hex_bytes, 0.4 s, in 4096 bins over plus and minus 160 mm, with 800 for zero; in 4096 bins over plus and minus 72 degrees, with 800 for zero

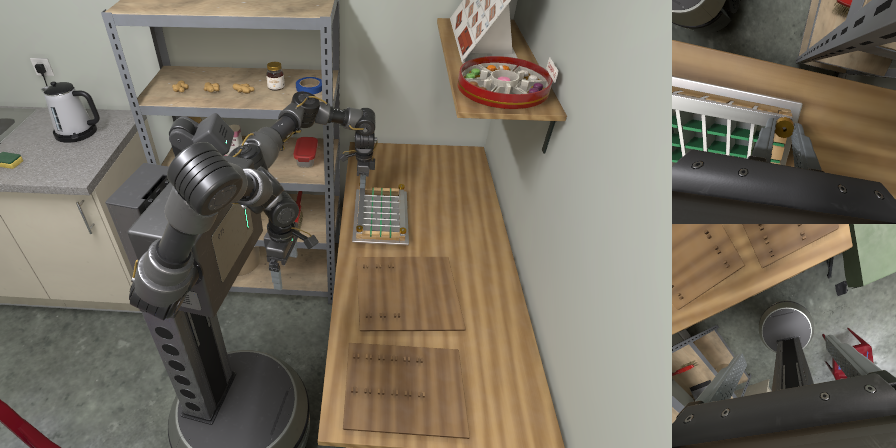R -138 937 893, 0 100 0, -26 0 -97, 110. L 101 1202 1623, 0 100 0, 10 0 99, 23. Base. Camera 1268, -1 66 75, 100 1 0

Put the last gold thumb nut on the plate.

8008008008008008000008038028017F87F8CEBFEF800800800
